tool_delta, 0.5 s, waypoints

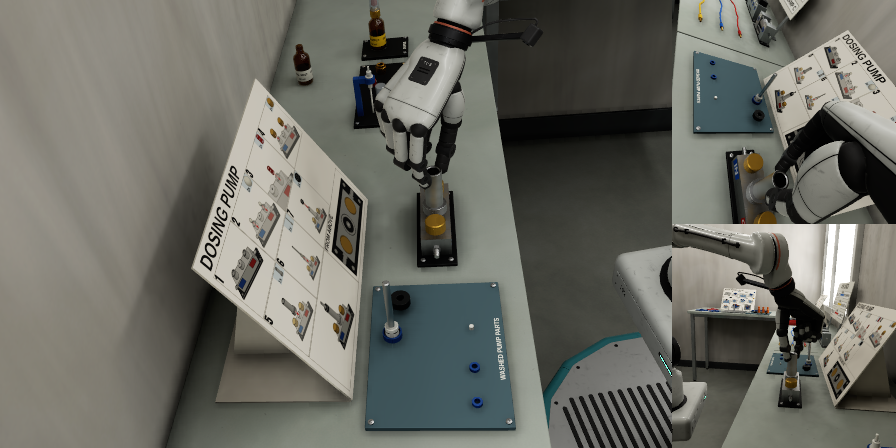R 57 669 872, -1 100 1, -70 0 -72, 11, tips 21 41 177, 23 84 179, 9 64 99, -14 59 88, -31 58 79. Camera 793, -9 65 75, 99 14 0

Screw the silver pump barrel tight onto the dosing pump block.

R501500499500501502503t487500500i512502500m500500499r500500499l501500499
